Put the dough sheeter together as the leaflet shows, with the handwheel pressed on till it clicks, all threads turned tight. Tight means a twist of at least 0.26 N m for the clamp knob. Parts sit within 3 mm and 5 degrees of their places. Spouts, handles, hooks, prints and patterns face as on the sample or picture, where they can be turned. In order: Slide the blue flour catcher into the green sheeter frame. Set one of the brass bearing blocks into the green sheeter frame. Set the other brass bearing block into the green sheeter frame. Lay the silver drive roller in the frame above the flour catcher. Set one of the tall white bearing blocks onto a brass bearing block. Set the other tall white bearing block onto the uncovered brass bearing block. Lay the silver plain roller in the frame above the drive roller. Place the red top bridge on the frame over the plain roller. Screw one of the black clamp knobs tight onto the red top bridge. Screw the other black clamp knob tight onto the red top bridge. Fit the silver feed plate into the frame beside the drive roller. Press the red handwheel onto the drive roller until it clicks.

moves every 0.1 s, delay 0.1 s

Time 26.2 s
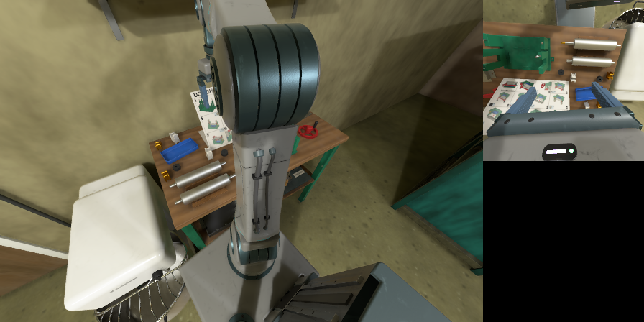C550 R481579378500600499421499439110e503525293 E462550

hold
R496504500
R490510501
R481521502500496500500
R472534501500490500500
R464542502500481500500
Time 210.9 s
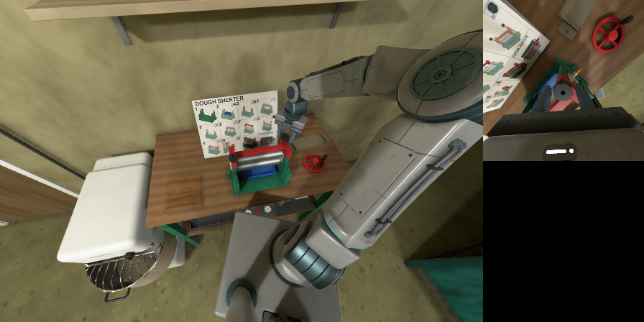C557 R546640366500600500585500447048e568534295 E511556

R501500500500516501485
R500500500500534501500
R500500499500547500500
R500500499500555500500
R501500499500559500500
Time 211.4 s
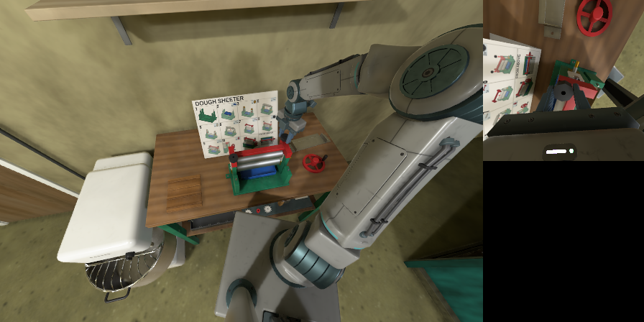C557 R545641366499600500546500411036e564533295 E511556

R501500499500560500500
R501500499500560501500
R501500499500560501500
R501500499500560501500
R501500498500561501500
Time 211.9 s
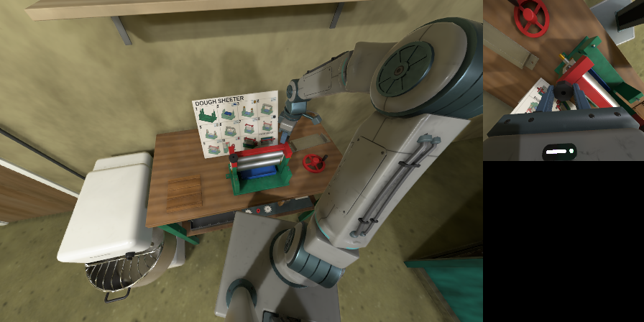C557 R546641366500600500440500420036e556531295 E511556

R501500498500561500500
R501500498501560500500
R500500498501560501500
R500500498501560500500
R500500498501560500500
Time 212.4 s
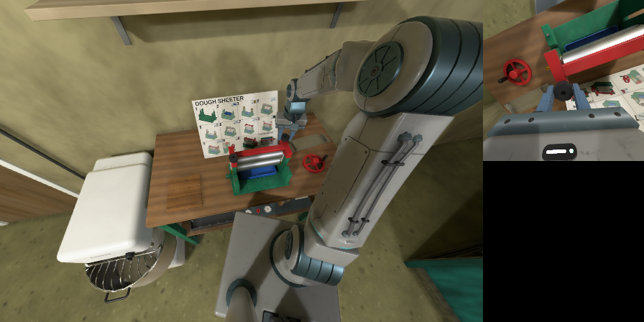C557 R546641366500600500402500519036e549531295 E511556

R500500498501560500500
R500500498501560500500
R500501498501560500500
R500501498501560500500
R500501498501560500500e494499499
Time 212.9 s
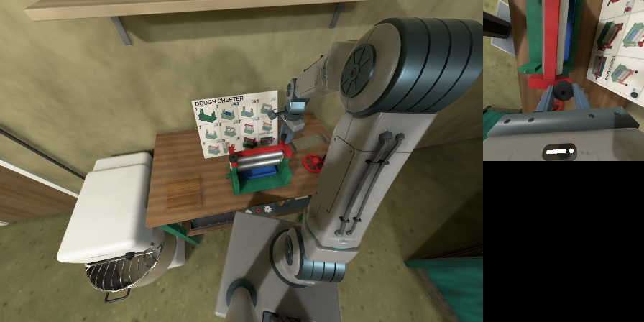C557 R546641366500600499474501597036e544530295 E511556

R500501498501560500500
R500501498501560500500
R500501499501560500500
R500501499501558500500
R500501499501551499500
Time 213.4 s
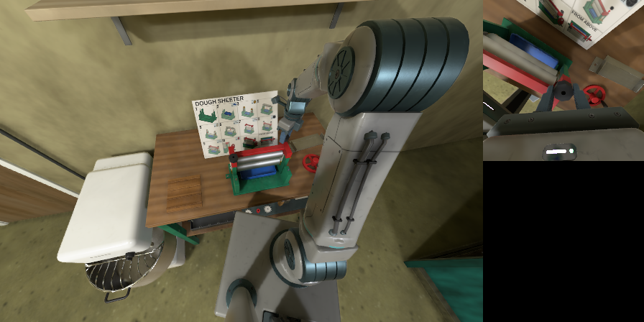C557 R546641366499600499575502566036e540531296 E511556

R500501499500541499500
R500501499500524499500
hold
R500501499500501499500
hold
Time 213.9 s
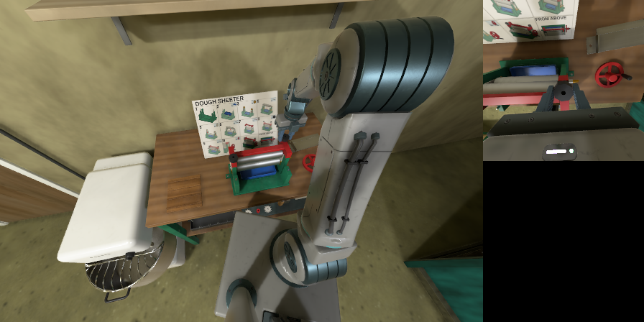C557 R546641366499600499597501522036e537531296 E511556

R500501499500497499512
R500501499500485499500
R500500500501470500500
R500500500501457500500
R501500500500449500500
R500500500500445500500
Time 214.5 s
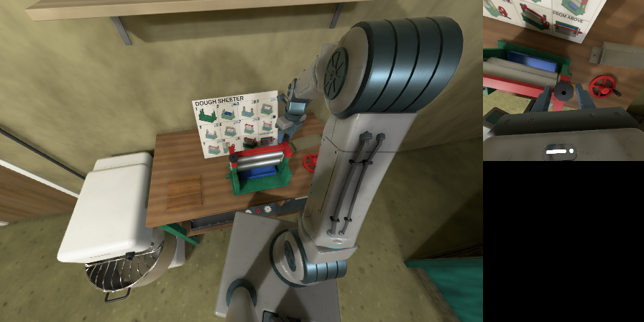C557 R545641366499600500581501558048e539530296 E511556

R500500500500444500500
R500500500501445500500
R500500500500445501500
R500500500500445501500
R501500500500445500500
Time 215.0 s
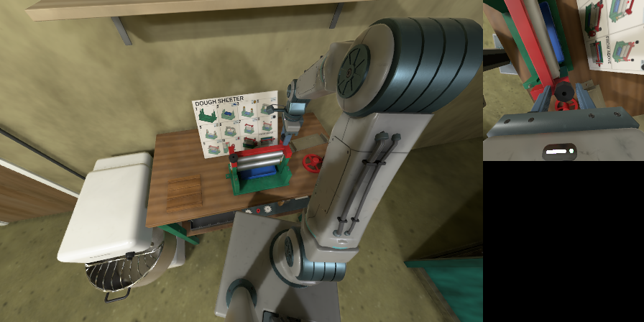C557 R545641366499600499492500600048e543530295 E511556

R500499500500445500500
R500499500500444500500
R500500500500444501500
R500500499500445501500e513501500
R500500500501445500500
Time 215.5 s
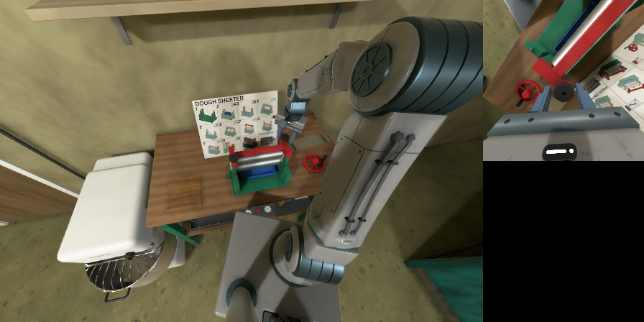C557 R545641366498600499410499544048e548531295 E511556

R501500500501445500500
R500500500500445500500
R500500500500445500500
R500500500500445501500
R500500500500444500500
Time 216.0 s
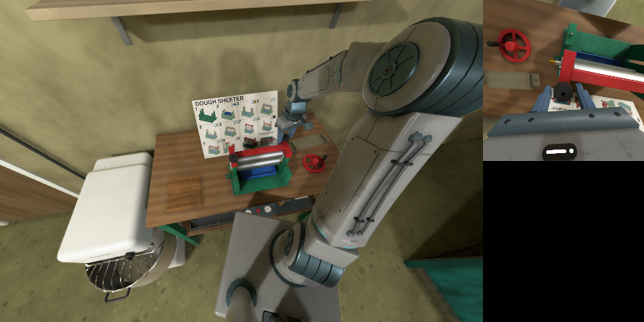C557 R545641366499600498416498446048e554531295 E511556

R500500500501444500500
R500500500500445500500
R501500500500445500500
R500500500500445501500e517504500
R500500500500445501500
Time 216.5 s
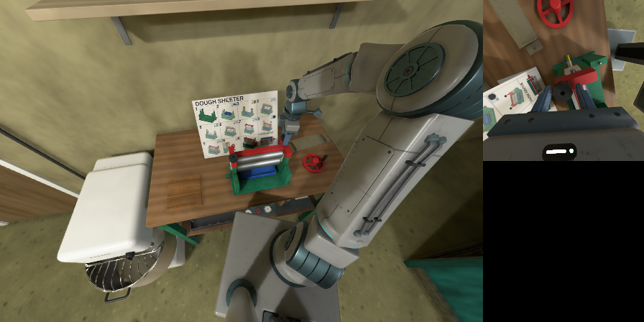C557 R546641366500600498504498400048e560533296 E511556

R501499500501446500500
R500500500501453500500
R499500500500463500500
R500500500500478500500
hold
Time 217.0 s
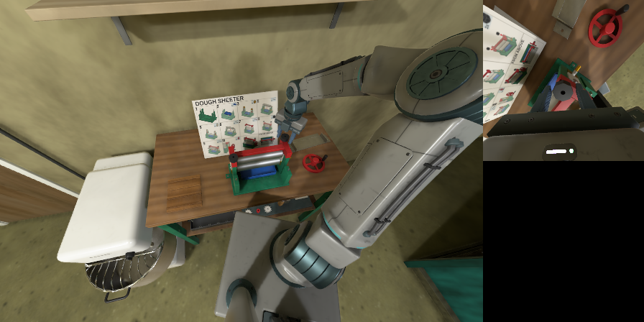C557 R545641366500600499581499441048e568535296 E511556

hold
hold
R500500500500516500484
R500500500500534500500
R501500499500548500500
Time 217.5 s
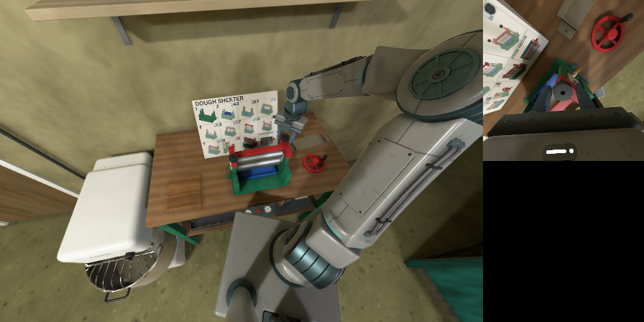C557 R545641366500600499580500440037e567535296 E511556

R501500499500555500500
R501500499500559500500
R501500499500560500500
R501500499500561500500
R501500499500561499500
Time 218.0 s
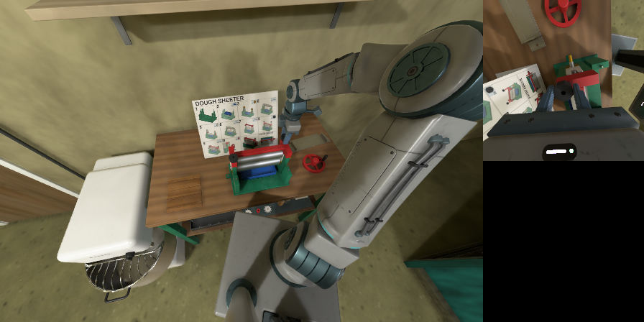C557 R545641366499600499493499400037e559532295 E511556

R501500498500560499500
R501500498500560499500
R501500498500560499500
R501500498500561499500
R501500498500561499500
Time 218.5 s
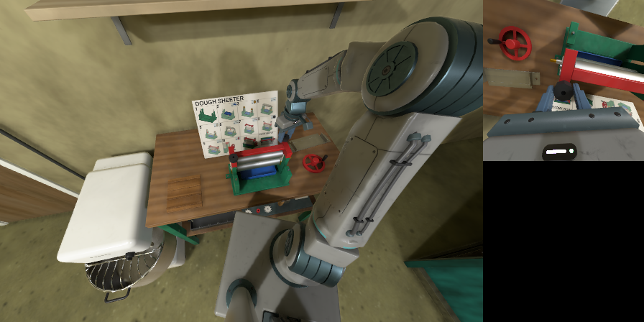C557 R545641366499600499407499463037e552531295 E511556

R501500498500560499500
R501500498500560499500
R501500498500560499500
R501500498499560499500
R501500498499561499500
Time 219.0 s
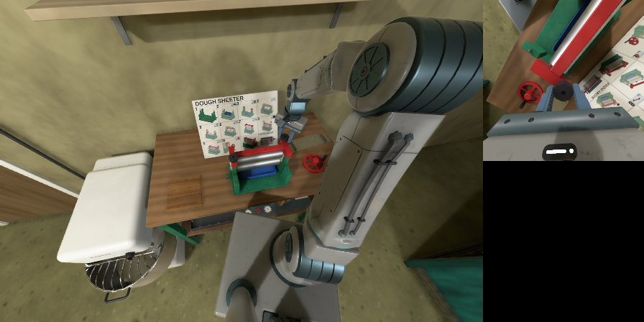C557 R546641367499600499426500567037e546531295 E511556

R501500498499561499500
R501501498499560499500
R501501498499560499500e494500501
R501501498499560499500
R501501499499560499500
